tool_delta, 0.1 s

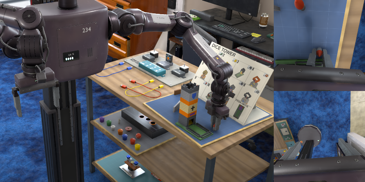R -297 650 1082, 0 100 0, -85 0 -53, 110. L 390 1029 1571, 0 100 0, 51 0 -86, 18. Base. Camera 1861, 1 48 88, 100 -2 0

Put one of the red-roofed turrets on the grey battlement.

R500500500500500500500 L500499471500500499498 B500500500
